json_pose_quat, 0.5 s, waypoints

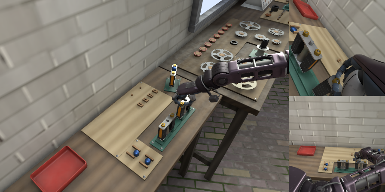R 570 -217 956, 5 3 -100, 85 53 6, 2, tips 13 28 90, 16 49 92, 5 37 56, -8 34 51, -18 33 46. Base. Camera 263 254 1536, 53 -47 -70, -66 -75 1
{"arm": {"position": [0.570, -0.217, 0.956], "rotation": [0.017, 0.485, 0.874, 0.025], "gripper": 0.002, "thumb": [0.013, 0.028, 0.090], "index": [0.016, 0.049, 0.092], "middle": [0.005, 0.037, 0.056], "ring": [-0.008, 0.034, 0.051], "little": [-0.018, 0.033, 0.046]}, "base": [0.000, 0.000, 0.000]}

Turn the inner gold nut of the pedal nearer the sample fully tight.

{"arm": {"position": [0.569, -0.217, 0.956], "rotation": [0.022, 0.641, 0.767, 0.023], "gripper": 0.001, "thumb": [0.017, 0.045, 0.080], "index": [0.018, 0.033, 0.080], "middle": [0.005, 0.038, 0.053], "ring": [-0.008, 0.035, 0.048], "little": [-0.018, 0.034, 0.044]}}
